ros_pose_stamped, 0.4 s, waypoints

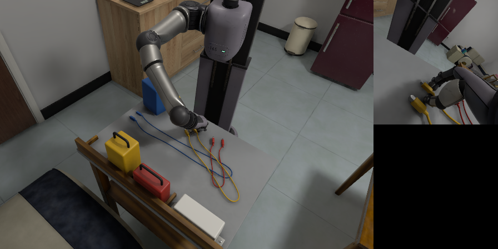R 407 27 14, -14 -6 -99, -79 61 7, 19, tips 11 17 104, 20 48 105, 5 48 105, -8 34 56. Base. Camera 1082 193 788, -65 -20 -73, -37 93 7
pose: {position: {x: 0.4071, y: 0.0269, z: 0.0141}, orientation: {x: 0.439, y: -0.895, z: -0.002, w: 0.077}}
gripper: {position: 0.0189}
thumb: {thumb_x: 0.0111, thumb_y: 0.0168, thumb_z: 0.1045}
index: {index_x: 0.0199, index_y: 0.0483, index_z: 0.1052}
middle: {middle_x: 0.0054, middle_y: 0.0484, middle_z: 0.1052}
ring: {ring_x: -0.0082, ring_y: 0.0337, ring_z: 0.0557}
base: {forward: 0.0000, left: 0.0000, turn_left: 0.000}

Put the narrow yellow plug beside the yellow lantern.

pose: {position: {x: 0.4071, y: 0.0270, z: 0.0142}, orientation: {x: 0.439, y: -0.895, z: -0.002, w: 0.077}}
gripper: {position: 0.0000}
thumb: {thumb_x: 0.0145, thumb_y: 0.0407, thumb_z: 0.1017}
index: {index_x: 0.0199, index_y: 0.0484, index_z: 0.1052}
middle: {middle_x: 0.0055, middle_y: 0.0479, middle_z: 0.1053}
ring: {ring_x: -0.0082, ring_y: 0.0337, ring_z: 0.0562}
base: {forward: -0.0002, left: 0.0000, turn_left: 0.000}
